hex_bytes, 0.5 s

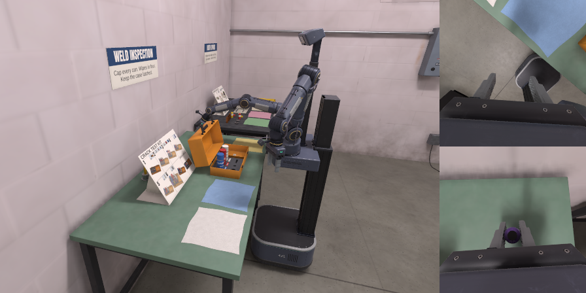R -183 732 1997, -54 84 9, 17 0 99, 25. L 284 591 1109, 0 100 0, -30 0 95, 66. Base. Camera 804, 1 40 92, 100 -2 0

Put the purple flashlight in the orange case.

83D803772800800800D2780080080080080080065F800800800
